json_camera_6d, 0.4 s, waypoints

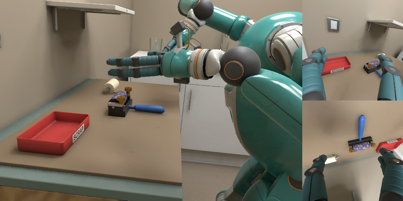R 40 -135 927, -61 78 11, -9 7 -99, 126, tips 0 -74 146, 12 73 147, -12 73 147. L -36 -92 592, -83 -13 54, 55 -32 77, 126, tips 0 74 146, 12 -73 147, -12 -73 147. Base. Camera 309, 7 -96 -29
{"right": {"position": [0.040, -0.135, 0.927], "rotation": [0.788, 0.616, -0.029, -0.093, 0.071, -0.993], "gripper": 0.126, "thumb": [0.000, -0.074, 0.146], "index": [0.012, 0.073, 0.147], "middle": [-0.012, 0.073, 0.147]}, "left": {"position": [-0.036, -0.092, 0.592], "rotation": [-0.070, -0.938, -0.340, 0.549, -0.321, 0.772], "gripper": 0.126, "thumb": [0.000, 0.074, 0.146], "index": [0.012, -0.073, 0.147], "middle": [-0.012, -0.073, 0.147]}, "base": [0.000, 0.000, 0.000]}

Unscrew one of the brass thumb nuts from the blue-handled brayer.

{"right": {"position": [0.037, -0.118, 0.920], "rotation": [0.788, 0.615, -0.030, -0.093, 0.071, -0.993], "gripper": 0.096, "thumb": [0.000, -0.058, 0.145], "index": [0.012, 0.052, 0.146], "middle": [-0.012, 0.052, 0.146]}, "left": {"position": [-0.056, -0.102, 0.639], "rotation": [-0.101, -0.977, -0.189, 0.552, -0.213, 0.806], "gripper": 0.096, "thumb": [0.000, 0.058, 0.146], "index": [0.012, -0.052, 0.147], "middle": [-0.012, -0.052, 0.147]}, "base": [0.000, 0.000, 0.000]}
